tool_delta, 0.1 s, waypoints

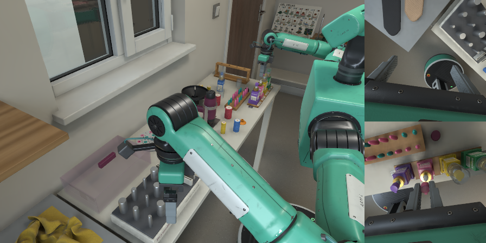R 456 625 1396, -1 100 -1, 56 1 83, 17. L -21 468 394, -2 100 -1, 3 1 100, 110. Base. Camera 783, 0 56 83, 100 0 0

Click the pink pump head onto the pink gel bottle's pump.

R501501511500500501483 L500500500499500500500 B500500500
